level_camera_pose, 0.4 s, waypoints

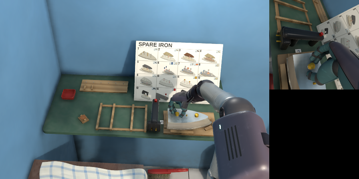R 197 1093 1040, 1 100 -1, -72 1 69, 26, tips 15 26 124, 24 67 126, 6 67 125, -10 41 66, -22 40 59. Base. Camera 2014, 0 67 74, 100 0 0
R549773510501600499428501569026t500500500i500500500m500500500r500500500l500500500 B500500500

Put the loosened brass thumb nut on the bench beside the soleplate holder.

R549773510500600500484500599026i500501500r500500499
